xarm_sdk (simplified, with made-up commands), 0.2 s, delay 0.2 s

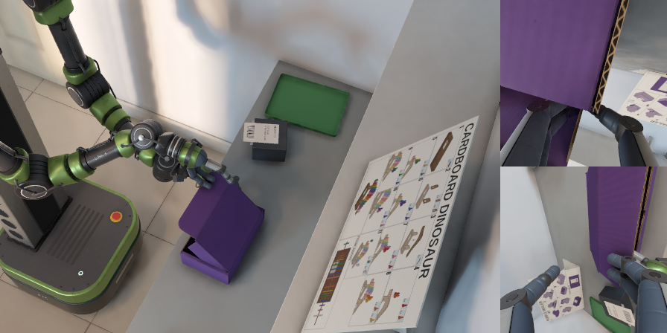R 652 62 1025, 67 6 -74, -74 2 -67, 69, tips 0 -44 146, 12 43 147, -12 42 147. L 691 111 882, 97 -22 -13, 21 97 -14, 0, tips 0 8 144, 12 -5 143, -12 -9 146. Base. Camera 1024 -695 2471, -18 49 -85, 91 40 4
right.set_servo_cartesian([652.4, 62.3, 1024.8, -137.4, 3.6, -88.5])
right.set_gripper_position(465)
right.move_thumb(0.0, -43.6, 145.9)
right.move_index(11.5, 42.8, 147.0)
right.move_middle(-11.5, 42.2, 146.8)
left.set_servo_cartesian([691.2, 110.5, 882.5, -133.6, 79.0, -146.1])
left.set_gripper_position(0)
left.move_thumb(0.0, 8.0, 143.6)
left.move_index(11.5, -5.3, 142.7)
left.move_middle(-11.5, -8.7, 145.9)
base.move(0.0, 0.0, 0.0)

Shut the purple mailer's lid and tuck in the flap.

right.set_servo_cartesian([664.4, 61.6, 976.5, -164.3, 2.1, -91.4])
right.set_gripper_position(427)
right.move_thumb(0.0, -41.4, 145.2)
right.move_index(11.5, 40.2, 146.3)
right.move_middle(-11.5, 40.1, 146.5)
left.set_servo_cartesian([691.6, 110.9, 883.0, -134.4, 79.0, -146.9])
left.move_thumb(0.0, -2.9, 139.7)
left.move_index(11.5, 14.0, 130.7)
left.move_middle(-11.5, 0.3, 142.9)
base.move(0.0, 0.1, 0.0)
